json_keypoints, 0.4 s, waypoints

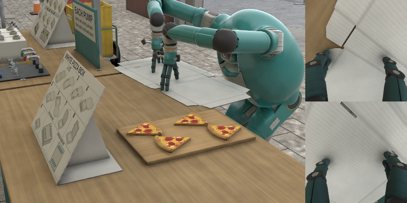R 418 -224 20, -3 -4 -100, -66 -75 5, 126, tips 0 -74 146, 12 74 147, -12 74 147. L 477 37 21, -3 -2 -100, -76 -64 4, 126, tips 0 75 146, 12 -71 148, -12 -71 148. Base. Camera 1320 1634 647, -40 -84 -37, -90 43 0
{"right": {"points": [421.4, -219.5, 140.1, 466.1, -169.4, 16.7, 370.3, -279.5, 23.8], "thumb": [0.0, -74.2, 145.7], "index": [11.5, 73.8, 146.7], "middle": [-11.5, 74.0, 146.9]}, "left": {"points": [480.8, 40.1, 140.7, 421.4, -9.9, 23.6, 532.9, 84.3, 17.9], "thumb": [0.0, 74.9, 145.7], "index": [11.5, -71.4, 147.8], "middle": [-11.5, -70.9, 147.6]}, "base": [0.0, 0.0, 0.000]}

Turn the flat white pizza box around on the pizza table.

{"right": {"points": [430.7, -231.3, 134.3, 478.7, -198.3, 9.1, 366.3, -275.3, 20.3], "thumb": [0.0, -67.4, 148.6], "index": [11.5, 73.2, 146.7], "middle": [-11.5, 73.3, 146.9]}, "left": {"points": [554.8, 4.9, 134.5, 482.0, -29.5, 19.8, 612.9, 31.3, 9.7], "thumb": [0.0, 75.0, 145.7], "index": [11.5, -68.3, 148.3], "middle": [-11.5, -65.8, 149.2]}, "base": [-0.2, -0.1, 0.000]}
